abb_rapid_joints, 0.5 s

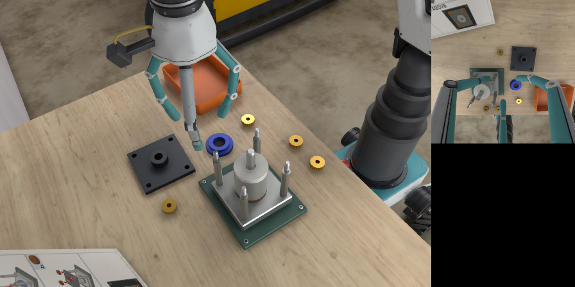R joints 117 15 -95 66 -73 98 -9, 612 23 169, 0 0 -100, -49 -87 0, 68, tips 0 -40 200, 35 20 200, -35 20 200. Torso joints 254. Camera 750 373 594, -26 -56 -79, -86 51 -8
MoveAbsJ [116.6,14.9,-94.8,66.1,-73.4,97.9,-9.1], vmax, fine, tool0;
g_MoveTo 67.9;
Set_thumb [0.0,-40.0,199.8];
Set_index [35.1,20.1,199.9];
Set_middle [-35.1,20.2,199.7];
Set_torso [254.0];

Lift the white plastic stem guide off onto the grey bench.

MoveAbsJ [118.1,9.0,-95.1,69.8,-70.4,95.5,0.2], vmax, fine, tool0;
Set_thumb [0.0,-40.1,199.9];
Set_index [35.1,19.9,199.9];
Set_middle [-34.8,20.2,199.6];
Set_torso [251.6];
